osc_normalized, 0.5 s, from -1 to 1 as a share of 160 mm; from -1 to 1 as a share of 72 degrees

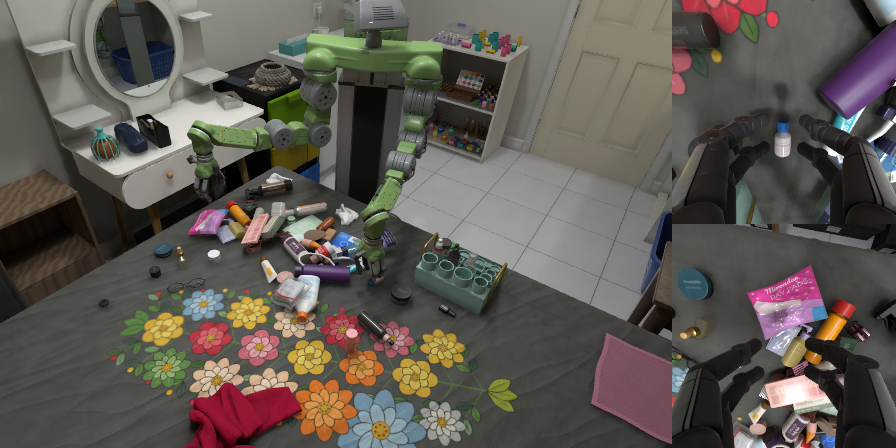R 390 -564 195, 0 0 -100, -94 33 0, 47, tips 19 -32 146, 18 31 146, -18 32 147, -18 -32 146. L 604 72 74, 0 0 -100, -68 -74 0, 32, tips 18 24 147, 18 -24 147, -18 -24 147, -18 24 147. Base. Camera 1723 72 1163, -78 -9 -62, -13 99 3

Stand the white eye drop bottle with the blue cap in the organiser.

[0.000, 0.000, 0.000, 0.000, 0.000, 0.000, 0.25, 0.000, 0.000, 0.000, 0.000, 0.000, 0.000, 0.000, 0.000, 0.000, 0.000, 0.000, 0.000, -0.002, 0.006, -0.302, 0.000, 0.000, 0.000, 0.48, 0.000, 0.000, 0.000, 0.000, 0.000, 0.000, 0.000, 0.000, 0.000, 0.000, 0.000, 0.000, 0.000, 0.000, 0.000]
